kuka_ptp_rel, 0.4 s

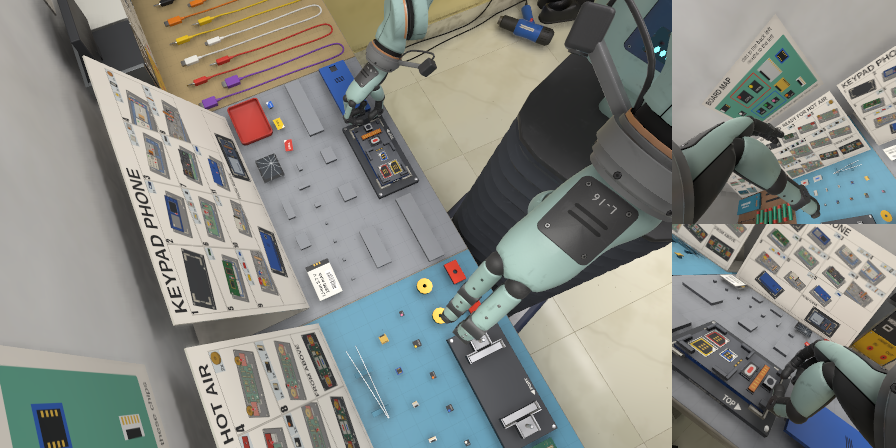R joints -40 57 -3 130 32 -46 74, 239 -367 32, 7 25 -96, 95 -33 -2, 3, tips 15 28 91, 15 51 92, 5 36 62. L joints 126 38 -87 90 120 -95 108, 471 -29 463, 0 0 -100, -100 0 0, 81, tips 13 10 103, 18 -89 104, 3 -90 105. Torso joints 354. Base. Camera 614 -52 799, -23 -25 -94, -71 70 -1

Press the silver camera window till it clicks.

R: PTP_REL {A1 6.52, A2 -6.63, A3 -5.95, A4 4.31, A5 -6.41, A6 -23.91, A7 3.90}
R: GRIP(0.0)
R: SET_thumb({thumb_x 0.0, thumb_y 1.7, thumb_z 0.1})
R: SET_index({index_x 1.0, index_y -6.0, index_z 0.2})
L: PTP_REL {A1 0.03, A2 -0.14, A3 -0.01, A4 -0.13, A5 0.03, A6 -0.03, A7 0.01}
